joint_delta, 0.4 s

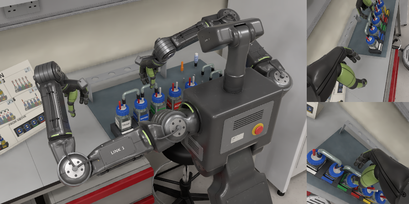R joints 114 2 -92 102 79 -88 98, 404 104 224, -5 1 -100, 100 5 -5, 28, tips 15 25 124, 24 68 125, 6 69 126, -10 40 65, -22 39 59. L joints 151 98 -111 106 115 -98 -27, 319 428 283, -1 1 -100, -68 73 1, 60, tips 15 -9 124, 24 -85 125, 6 -85 126, -10 -40 66, -22 -40 59. Torso joints 457. Base. Camera -669 663 1038, 70 -38 -60, -49 -87 -2

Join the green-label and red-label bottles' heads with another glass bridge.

R520597510541522498449499t500500500i500500500m500501500r500500501l500500500 L500497500500501500502500t501500500i500500500m500499500r500500499l500500499 T499
